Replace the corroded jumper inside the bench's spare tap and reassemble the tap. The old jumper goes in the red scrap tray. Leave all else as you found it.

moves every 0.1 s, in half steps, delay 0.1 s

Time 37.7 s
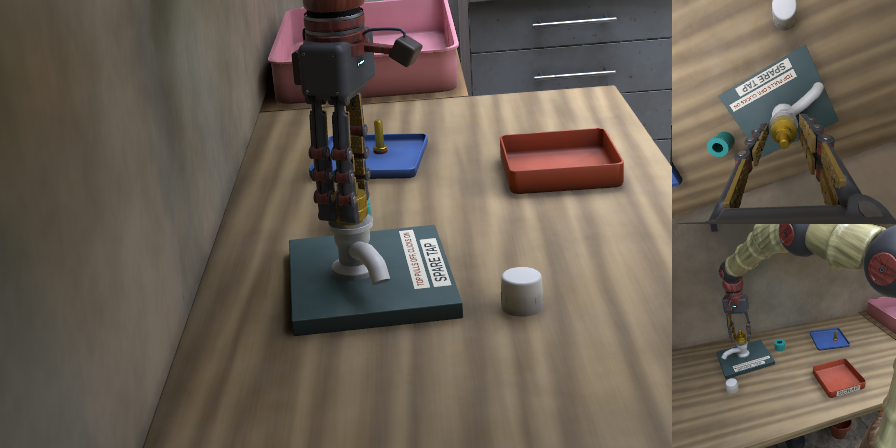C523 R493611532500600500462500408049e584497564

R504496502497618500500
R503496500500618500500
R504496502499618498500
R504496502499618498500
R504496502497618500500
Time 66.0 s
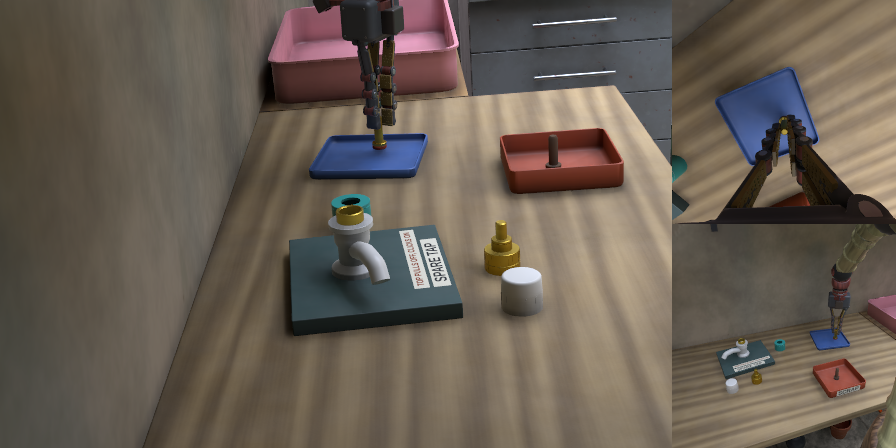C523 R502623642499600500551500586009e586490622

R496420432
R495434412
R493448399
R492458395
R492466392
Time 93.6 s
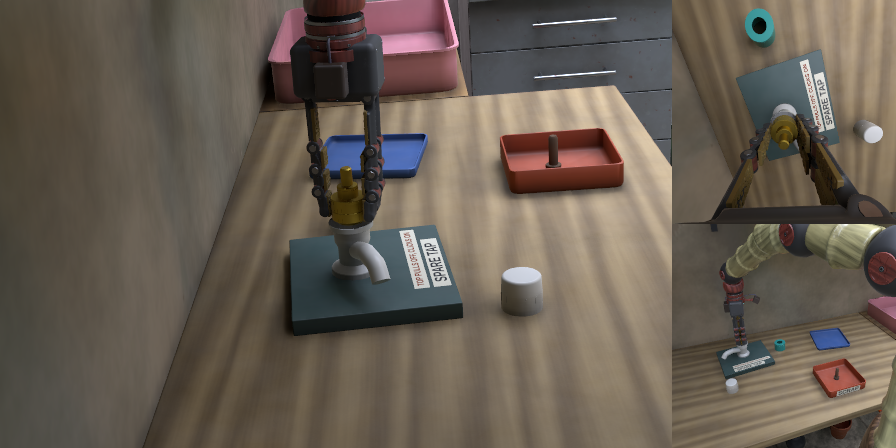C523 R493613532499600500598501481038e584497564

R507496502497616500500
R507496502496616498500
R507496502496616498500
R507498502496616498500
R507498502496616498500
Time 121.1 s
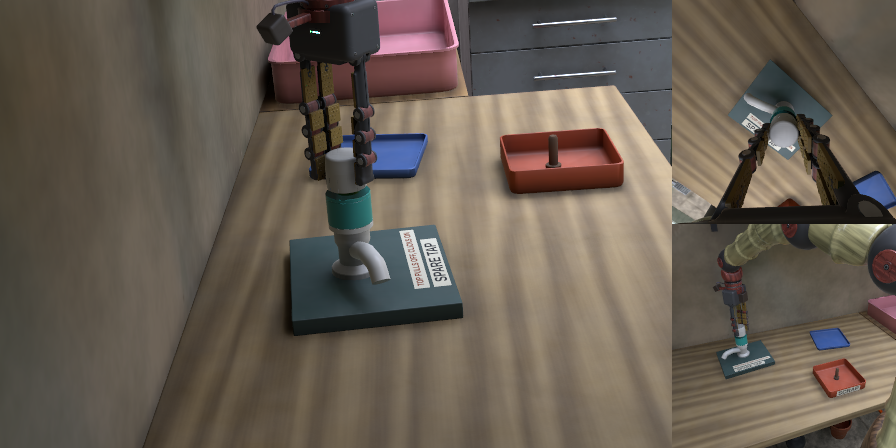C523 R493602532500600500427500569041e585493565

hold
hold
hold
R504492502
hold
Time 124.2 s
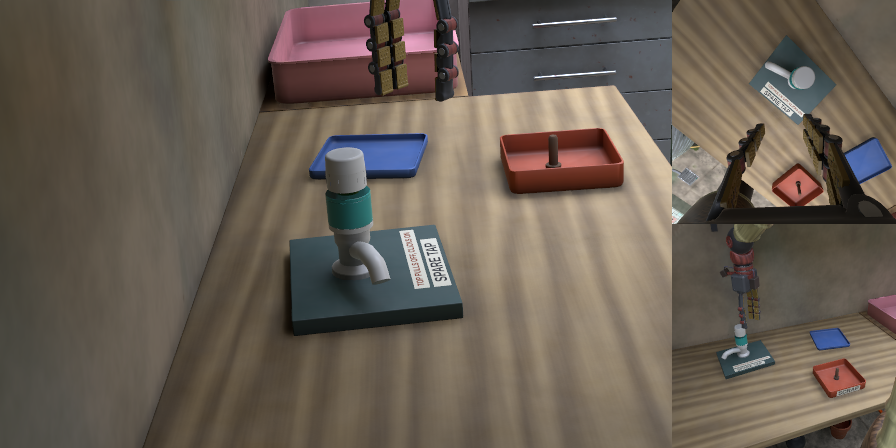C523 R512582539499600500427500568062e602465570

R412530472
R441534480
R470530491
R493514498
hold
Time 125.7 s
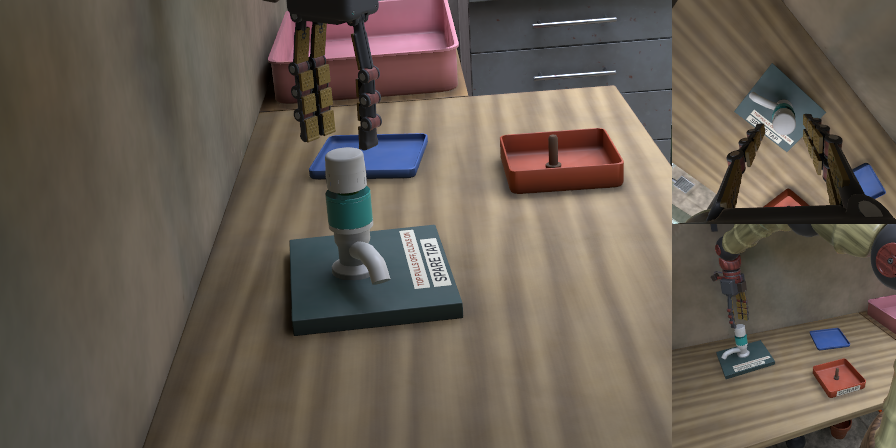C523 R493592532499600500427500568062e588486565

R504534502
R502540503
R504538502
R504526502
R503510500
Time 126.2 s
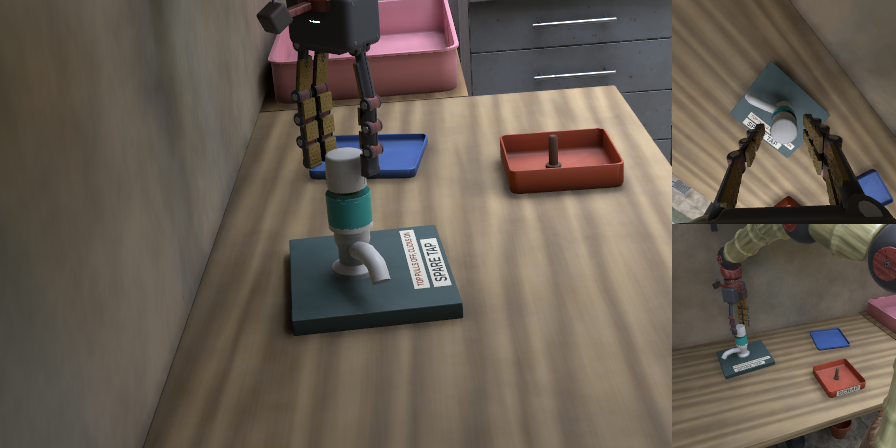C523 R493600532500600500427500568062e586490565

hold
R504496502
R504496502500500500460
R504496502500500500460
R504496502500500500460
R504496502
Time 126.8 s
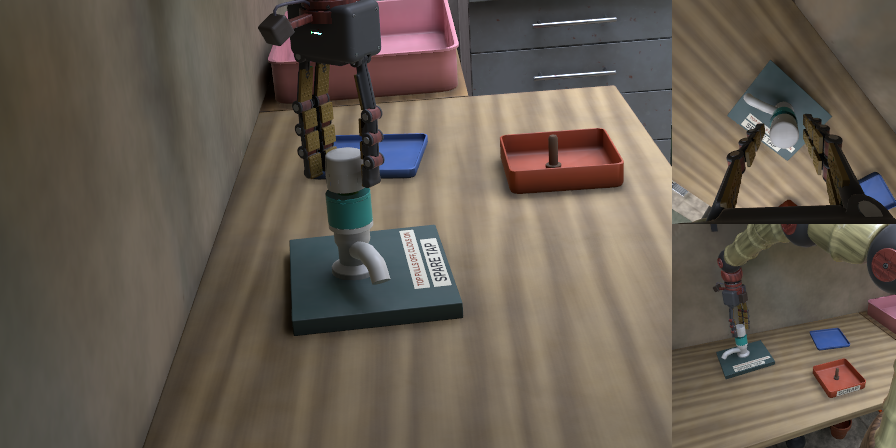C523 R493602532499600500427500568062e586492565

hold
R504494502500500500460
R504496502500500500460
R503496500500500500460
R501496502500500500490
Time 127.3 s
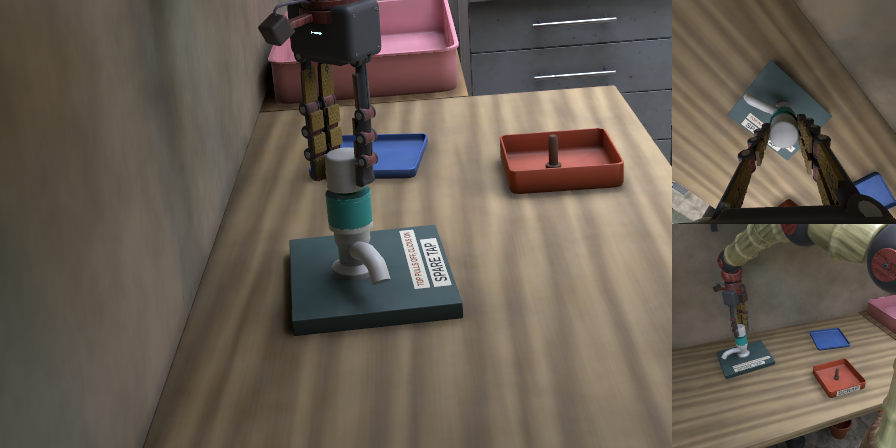C523 R493602532500600500427500568042e586491565

R501496502500500500490
R504496502498500501490
hold
hold
hold
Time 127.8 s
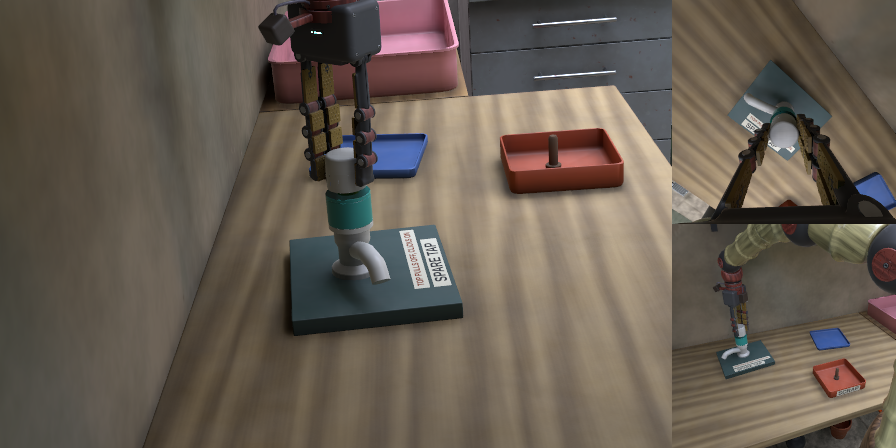C523 R493602532499600499427500568041e586491565

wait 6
R504494502
R504492502
hold
hold
hold
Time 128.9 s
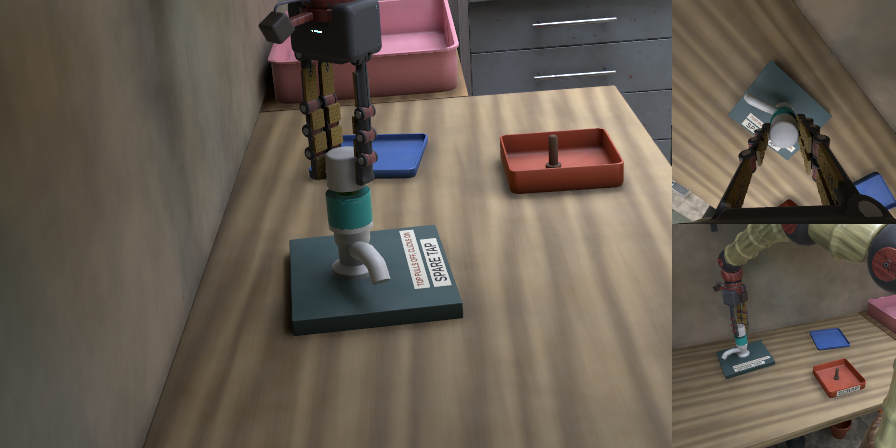C523 R493602532499600499427500568041e586491565

R504484502
R504474502
R504466502
R504470502
R503478500
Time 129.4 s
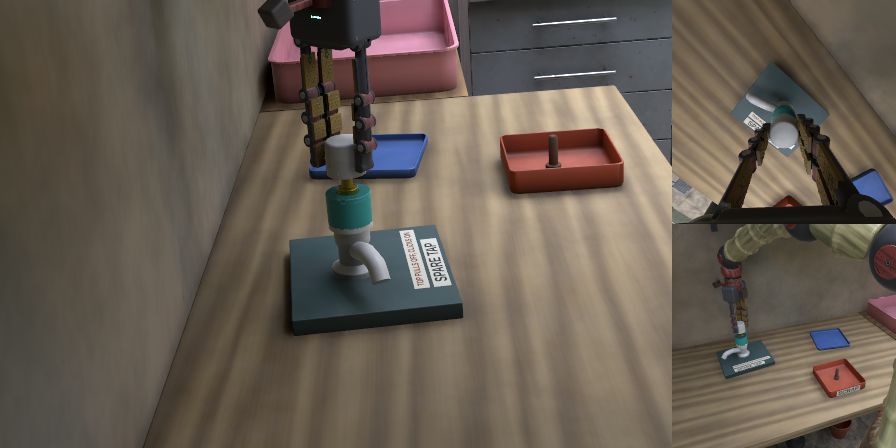C523 R493598533499600499427500568041e587489565

hold
hold
hold
R502504503
R502514503
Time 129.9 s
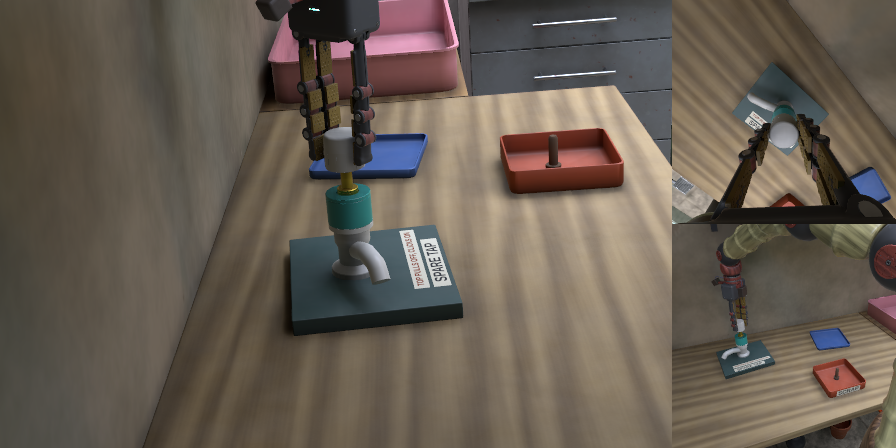C523 R493596532500600499427500568041e587488565

R504524502
R504526502
R504528502
R504526502
R504526502
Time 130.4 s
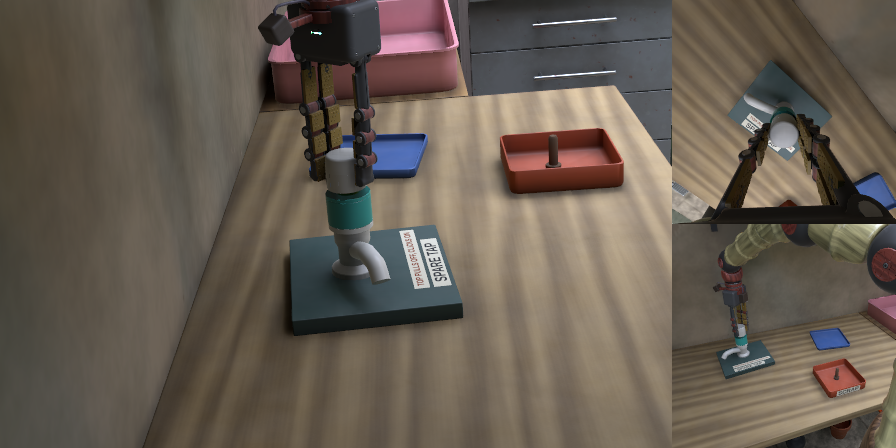C523 R493602532500600499427500568041e586491565

R504534502
R504536502
hold
hold
R504538502
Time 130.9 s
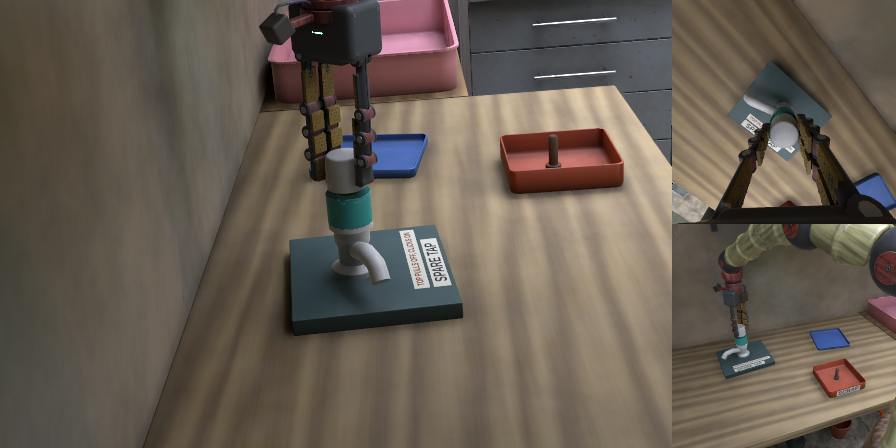C523 R493602532499600499427500568041e585494564

R504540502
R504542502
R504544502
R504546502
hold
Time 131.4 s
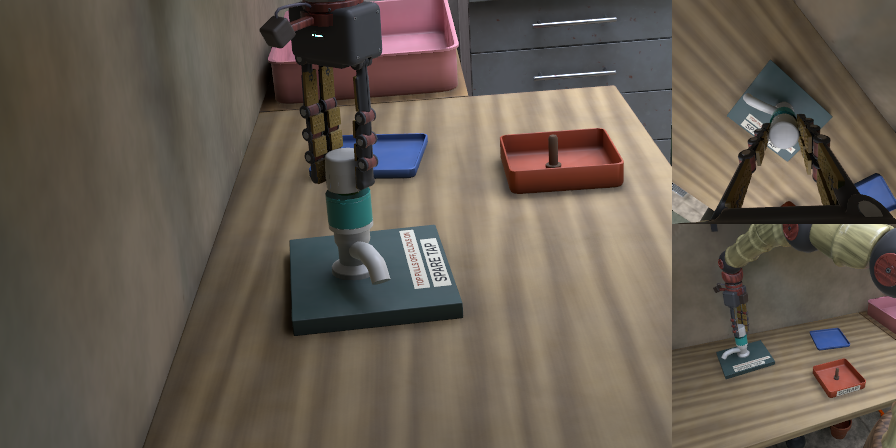C523 R493603532499600499427500568042e584495564

hold
hold
R504524502
R504514502
R504504502
R504496502
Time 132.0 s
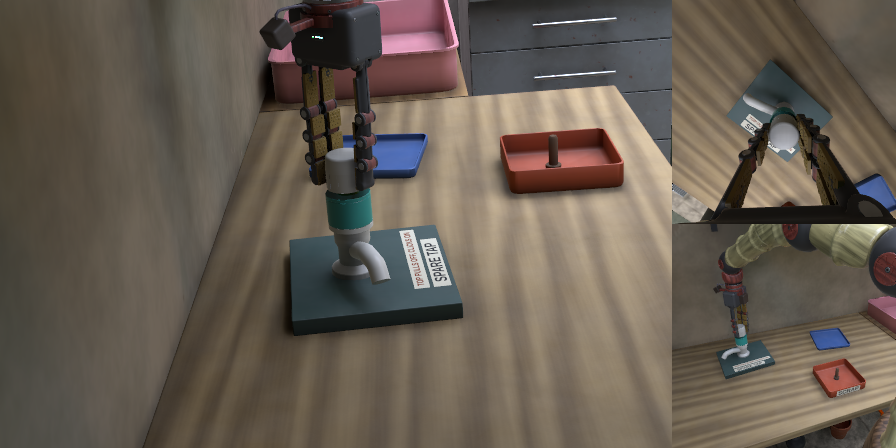C523 R493603532499600499427500568041e585494564

R504494502
hold
R503492500
hold
hold
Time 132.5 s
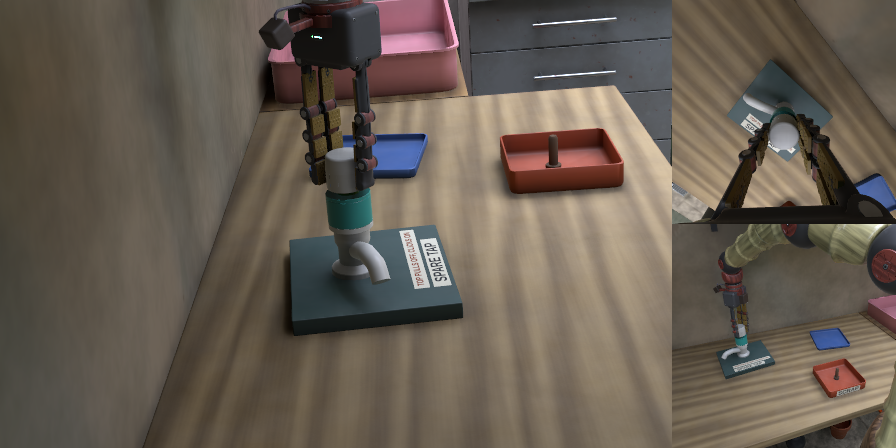C523 R493603532500600500427500568041e586492565

R503490500
hold
hold
hold
hold
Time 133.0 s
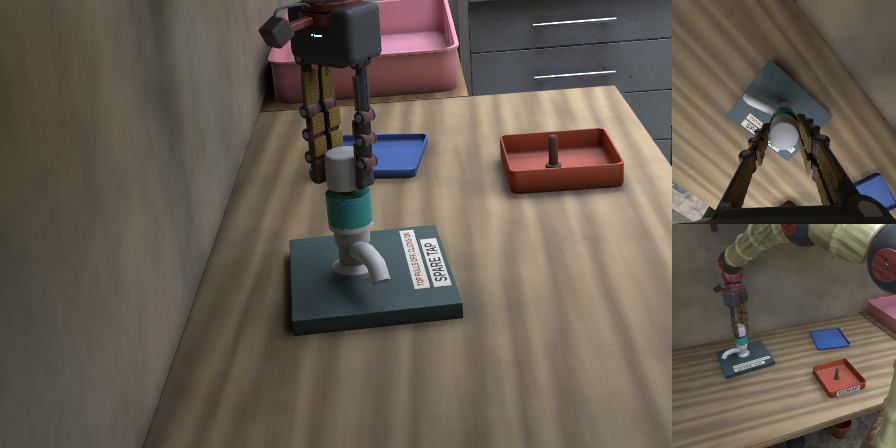C523 R493603532500600500427500568041e586492565

hold
R504482502
R504472502
R504464502
R504468502
hold
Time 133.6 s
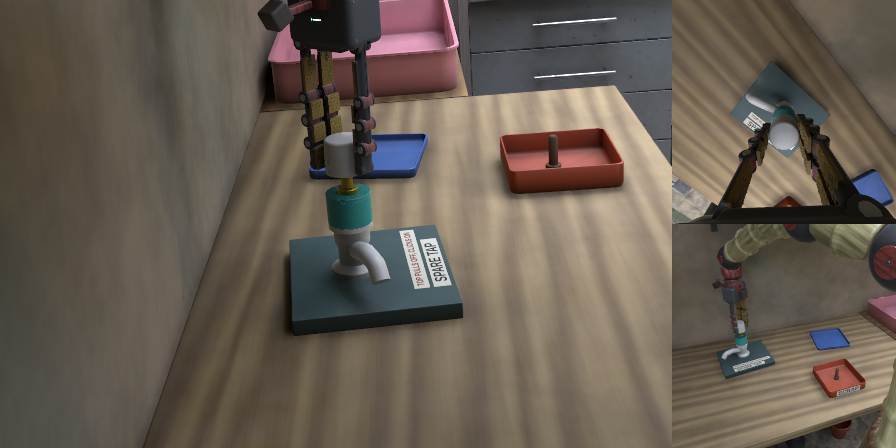C523 R493598532499600499427500568041e587489565

hold
hold
hold
R504502502
R504510502
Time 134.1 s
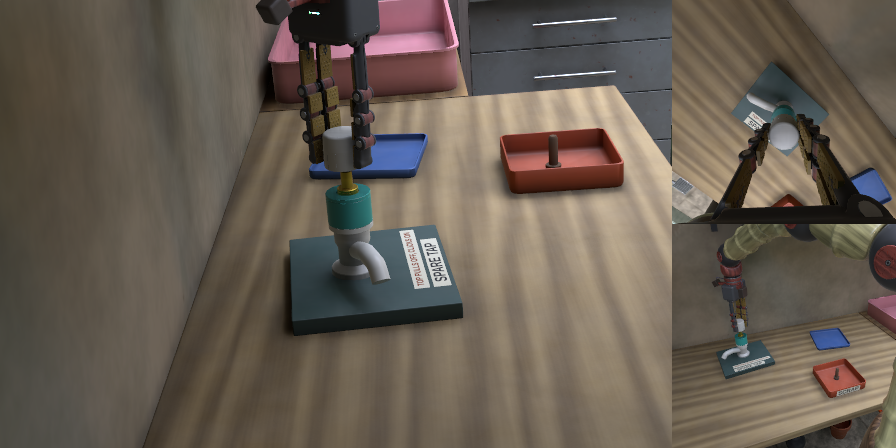C523 R493597532500600499427500568041e587489565

R504518502
R503520500
R503520500
R503520500
R503518500
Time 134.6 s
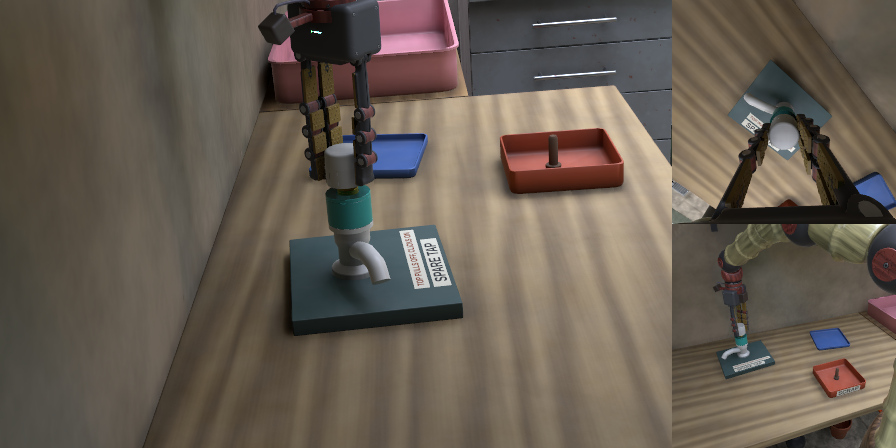C523 R493602532500600500427500568041e586491565

R503520500
R503526500
R503534500
hold
R503536500
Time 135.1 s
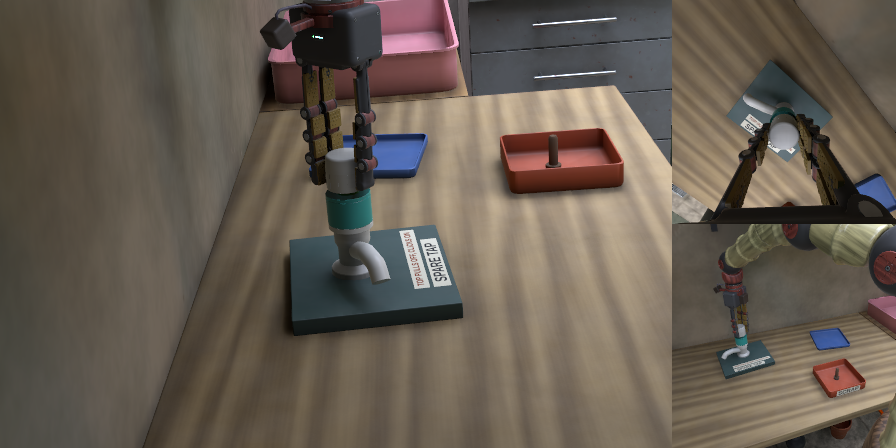C523 R493603532499600499427500568041e585494564

hold
hold
R503526500
R504514502
R504504502
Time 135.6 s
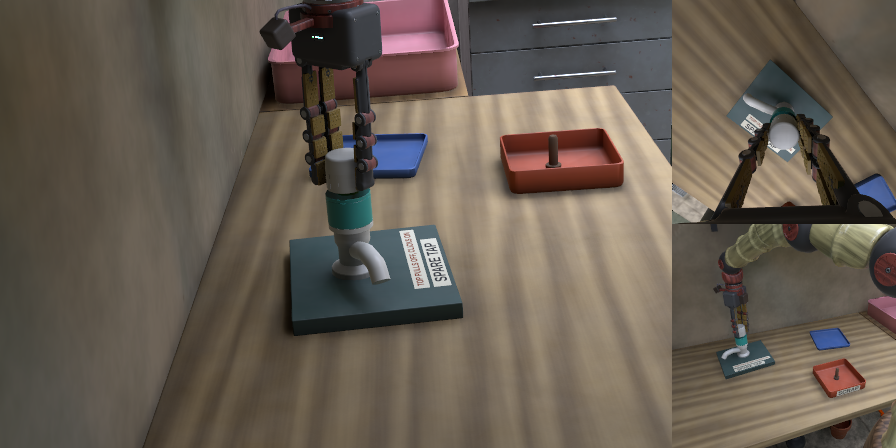C523 R493603532499600499427500568041e584495564

R504496502500500500515
R503494500
hold
hold
hold
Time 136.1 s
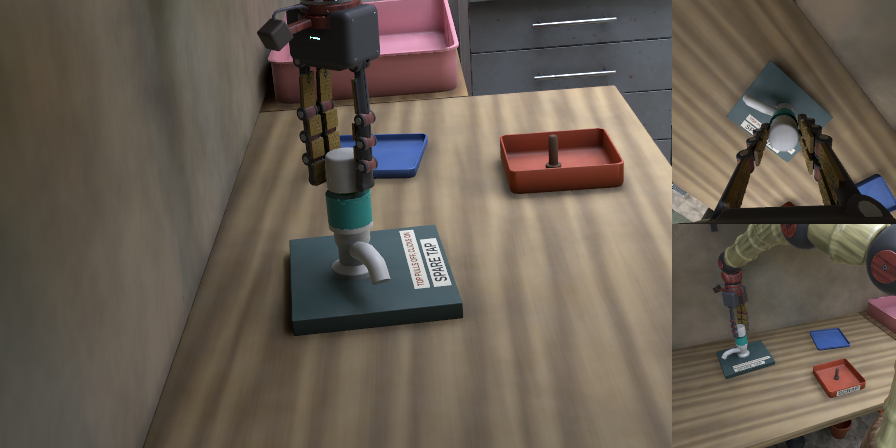C523 R492604532500600499427500568049e585493565

hold
R508492504
R505486504
R504474502
R501460502
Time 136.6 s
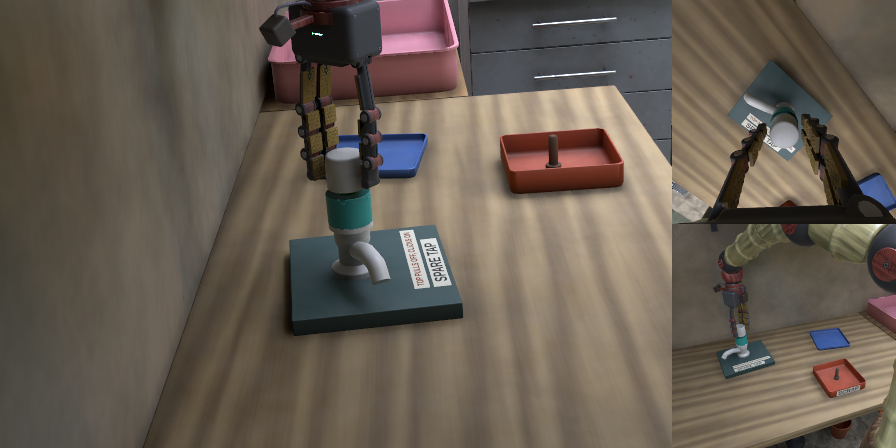C523 R493602532499600499427500568056e586491565

R503450500
R503454500
R504464502
R504480502
hold
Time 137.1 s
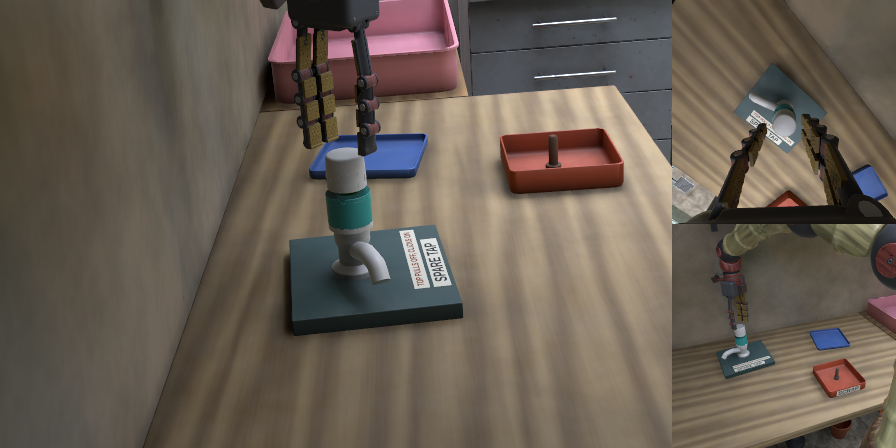C523 R493593532499600499427500568056e588487565

hold
R503498500500500500460
R504496502500500500460
R504496502500500500460
hold
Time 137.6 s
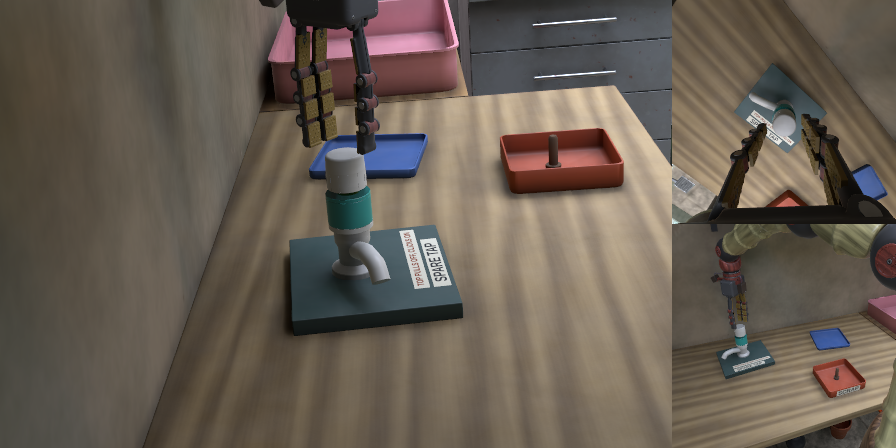C523 R493593532500600500427500568055e588487565

R504496502500500500460
R504496502500500500463
hold
hold
hold
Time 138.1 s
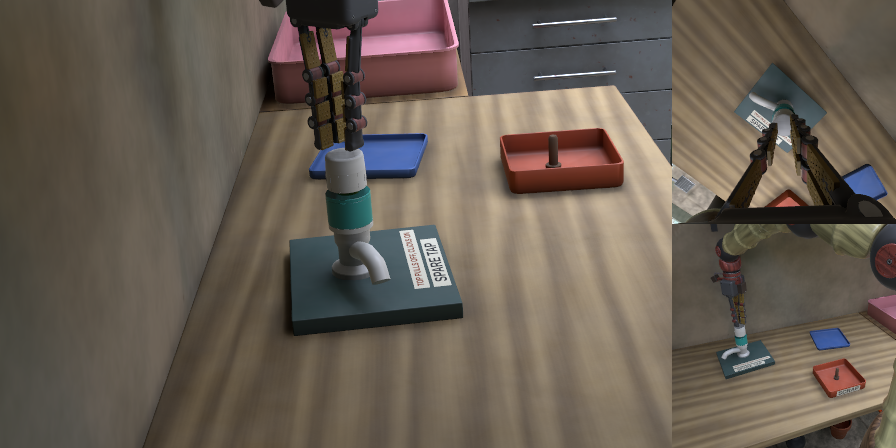C523 R493593532500600500427500568020e588487565

hold
hold
R504504502
R503514500
R503520500
R501520502
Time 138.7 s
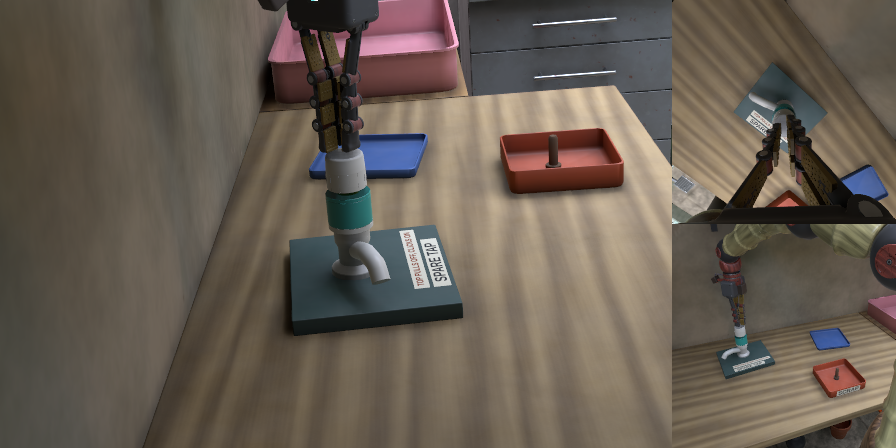C523 R493594532500600500427500568008e587488565

R504526502
R504534502
R504540502
R504544502
R504546502
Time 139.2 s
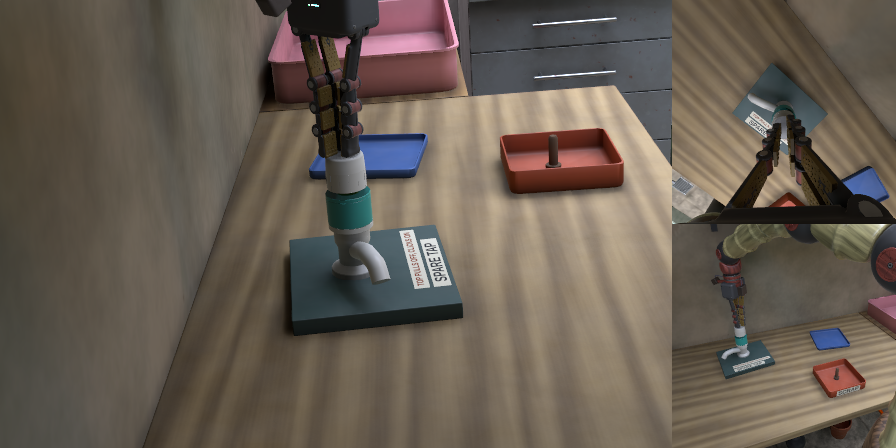C523 R493595532499600500427500568008e586490565

R504548502
R504548502
hold
hold
R504532502
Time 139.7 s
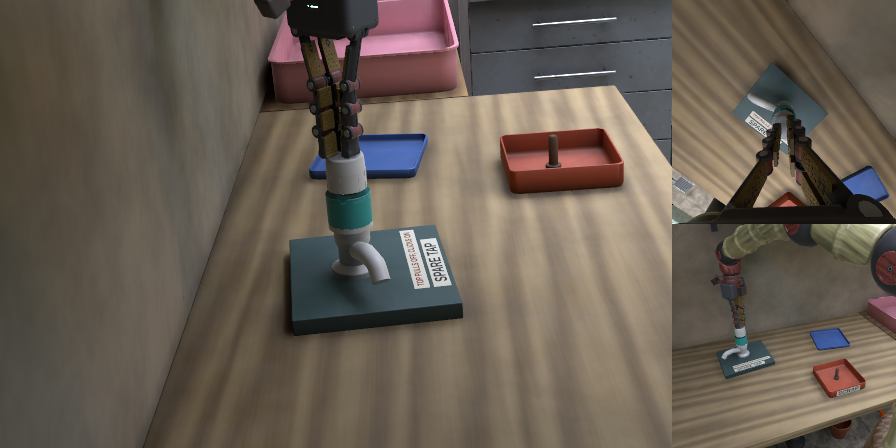C523 R493595532500600500427500568008e585492564

R504516502
R504500502
R504486502498500501540
R504482502498500504540
R507482502500500503540
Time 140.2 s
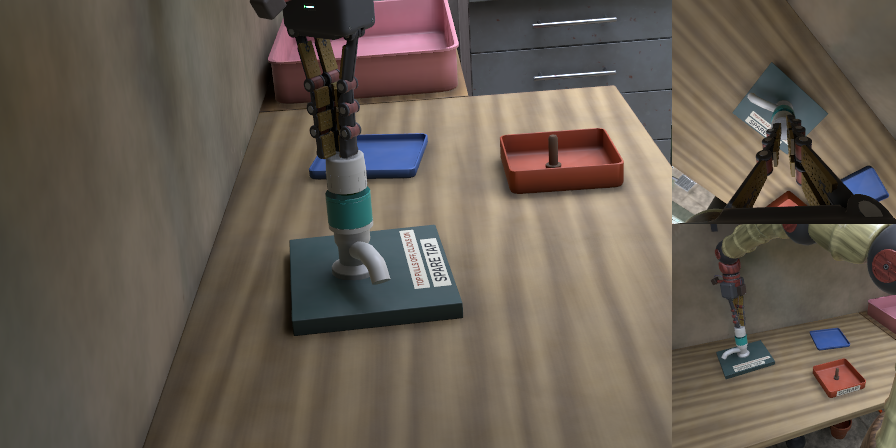C523 R492595532501600500427501568008e586491565

R511486504500500503540
R510492503498500501540
R504496502500500500540
R501496502500500500534
R501498502
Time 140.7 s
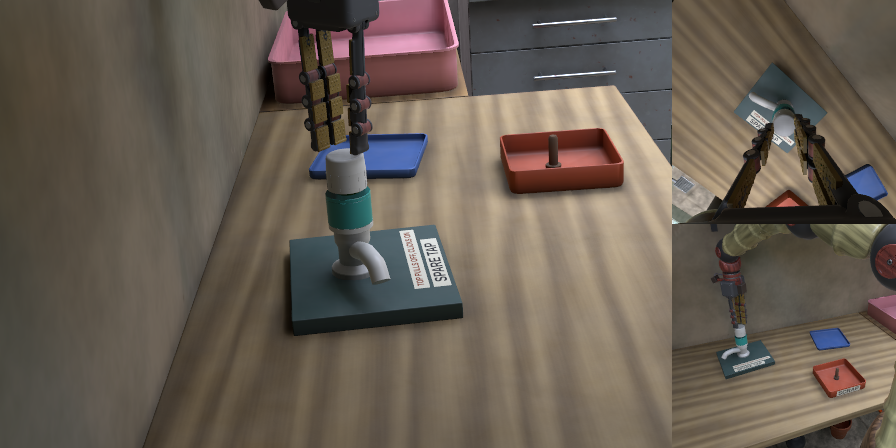C523 R493593532500600500427500568037e587487565

hold
hold
hold
hold
hold
R504514502
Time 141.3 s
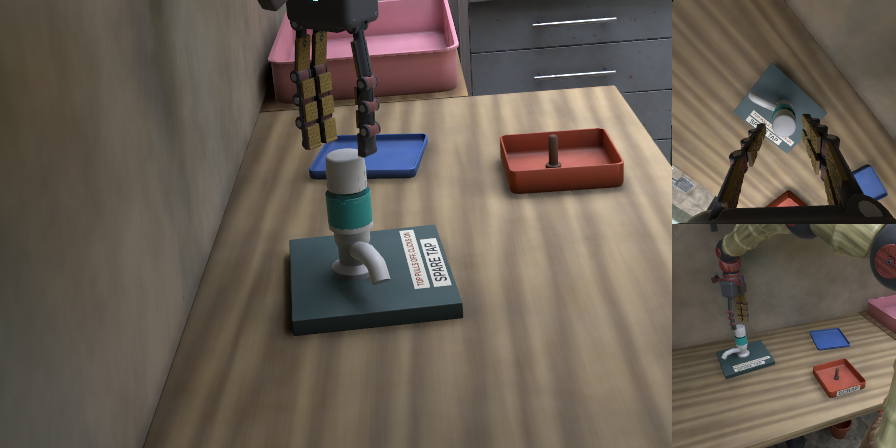C523 R493594532500600500427500568058e587487565

R504530502
R505544504
R504538502
R504524502
hold
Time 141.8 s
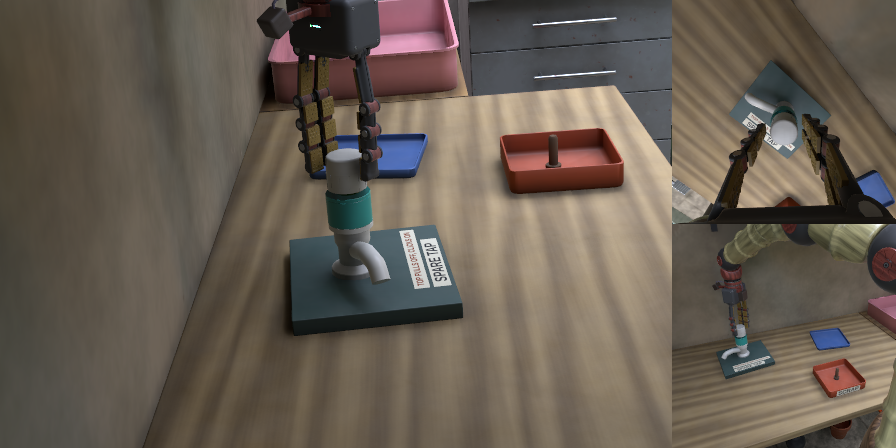C523 R493602532500600500427500568058e586491565

hold
R505494504500500500460
R504496502500500500460
R504496502500500500460
hold
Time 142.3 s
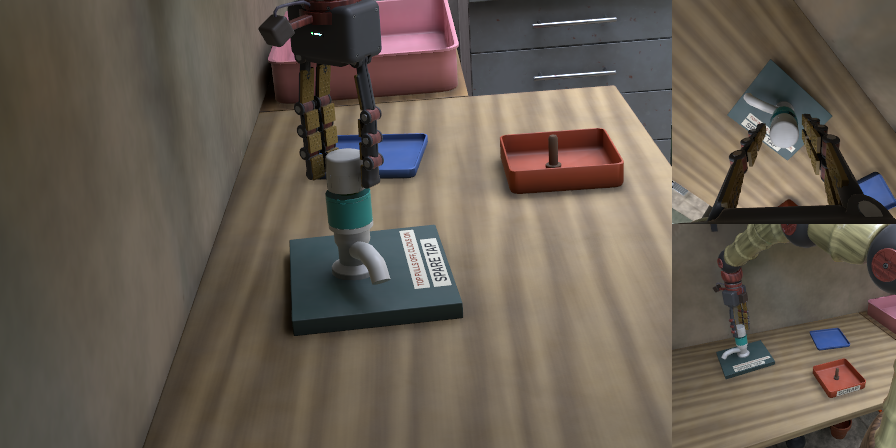C523 R493603532500600500427500568058e586492565

R504496502500500500460
R504496502500500500460
R504496502500500500490
R504496502498502501490
R504496502498502501490
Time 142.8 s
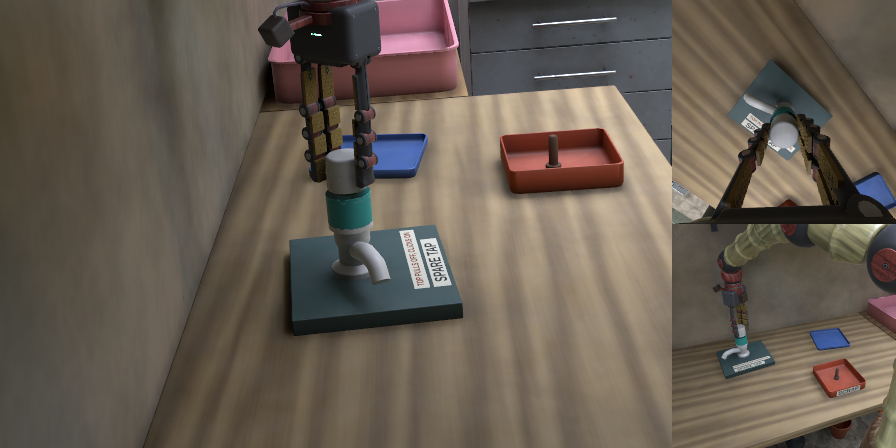C523 R493603532500600500427500568042e586492565

R504496502500500500500
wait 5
R503494500
hold
R504492502
hold
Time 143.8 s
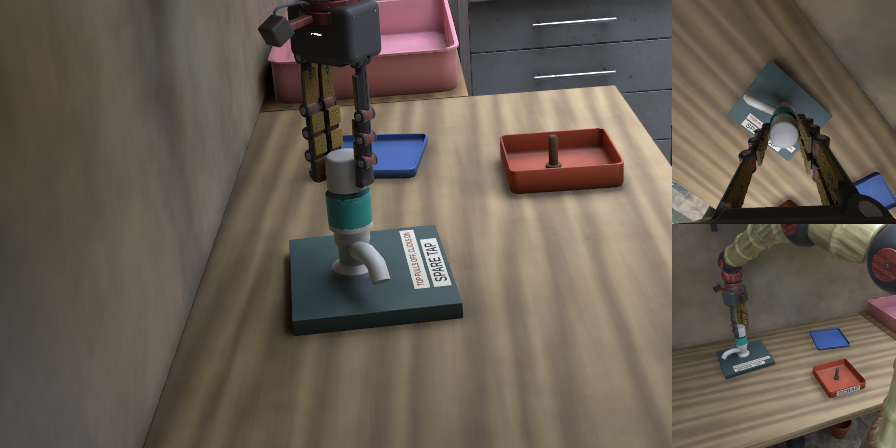C523 R493603532500600500427500568041e586492565

hold
hold
R504494502500500500521
hold
hold
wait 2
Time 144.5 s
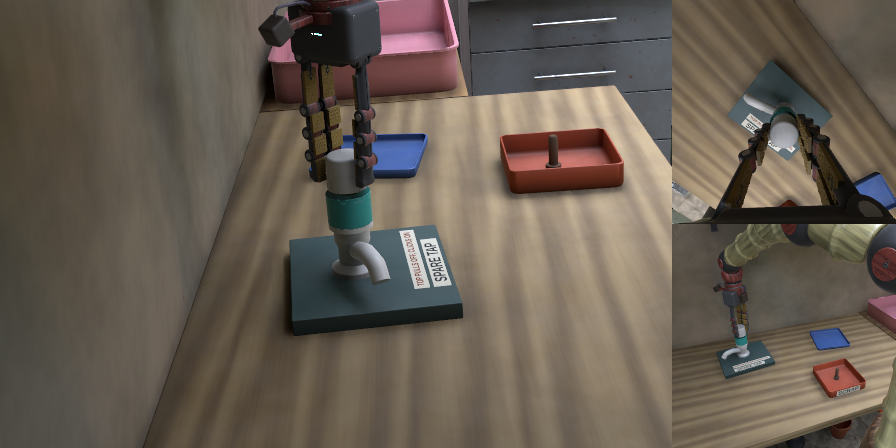C523 R493603532500600500427500568041e586491565

hold
hold
hold
R503494500
R504480502
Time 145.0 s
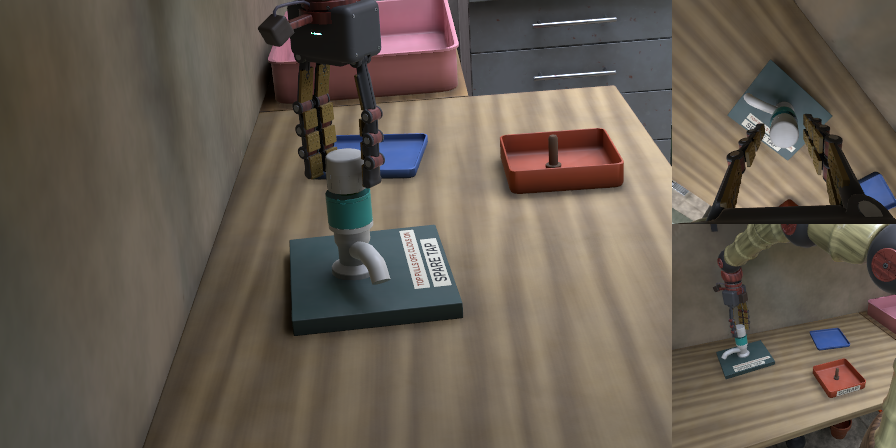C523 R493602532500600500427500568062e586492565

R504460502
R509428505
R522408508
R552414518
R585436528
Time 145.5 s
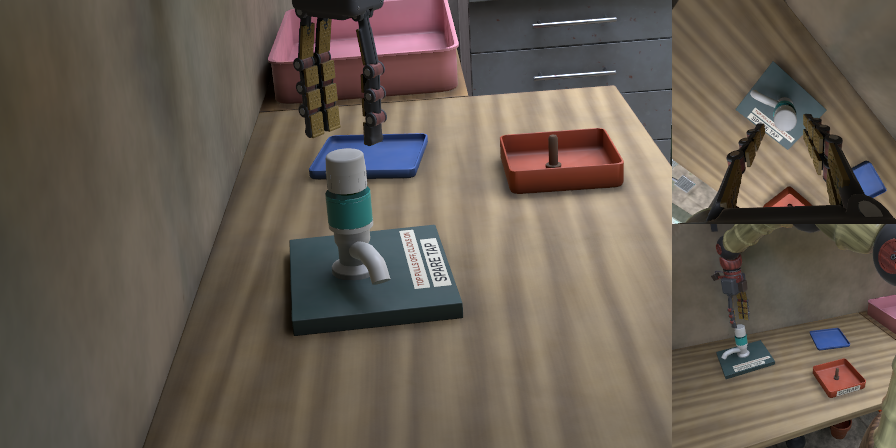C523 R495588533499600500427500568062e589484566

R603466534
R599480532
R578496528
R552498518
R526500510
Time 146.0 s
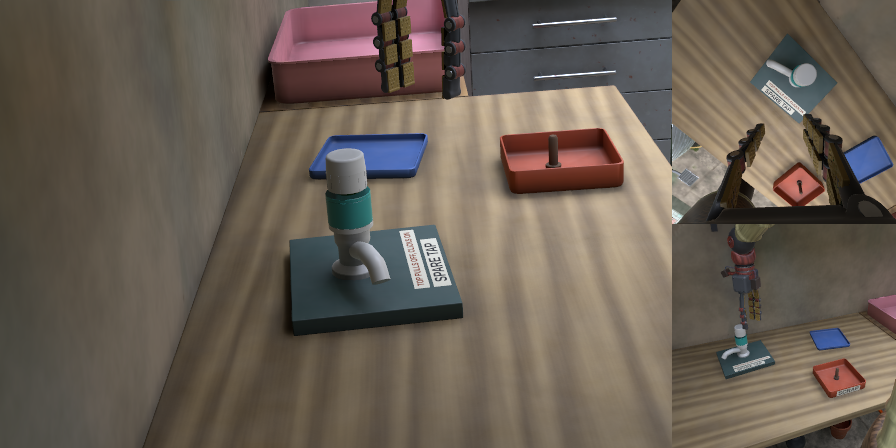C523 R516582540499600499427499568062e605462571

hold
hold
hold
R504494502
hold
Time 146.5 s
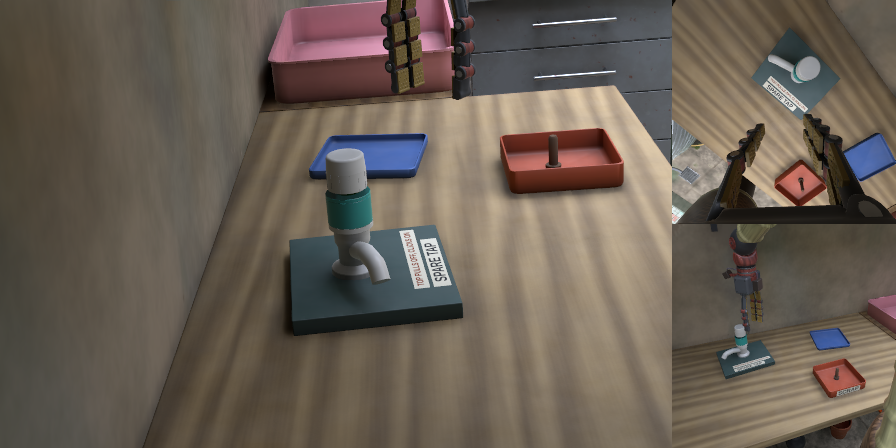C523 R519582541500600500427500568062e607460572

hold
hold
hold
hold
hold
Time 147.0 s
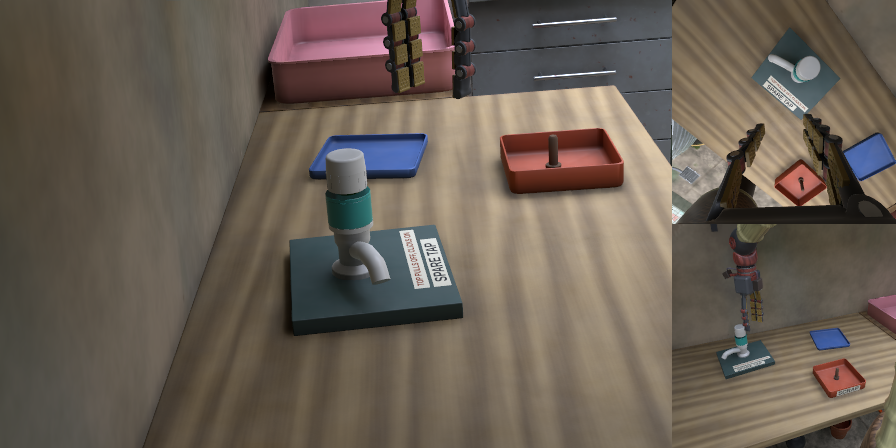C523 R519582541500600500427500568062e607460572

hold
hold
hold
hold
hold
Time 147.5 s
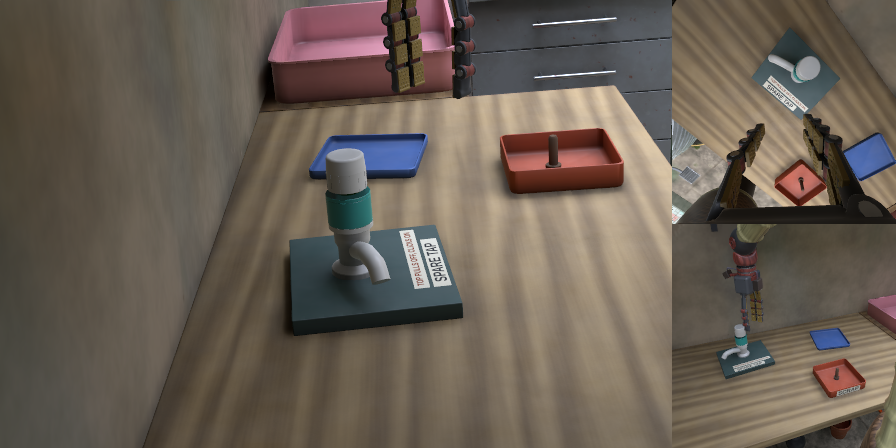C523 R519582541500600500427500568062e607460572

done
